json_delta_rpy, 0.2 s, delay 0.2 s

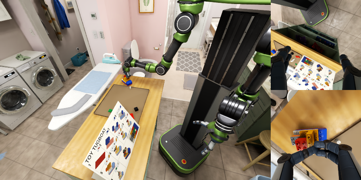R 285 -724 97, 0 -3 -100, -11 99 -3, 0, tips 0 -5 128, 12 4 130, -12 5 130. L 360 211 265, 4 -40 -92, 56 77 -31, 126, tips 0 75 145, 12 -74 147, -12 -74 147. Base. Camera 787 325 880, -37 -66 -65, -84 54 -6

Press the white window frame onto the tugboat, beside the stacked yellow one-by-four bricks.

{"right": {"position": {"x": 0.8, "y": 0.1, "z": -2.3}}}
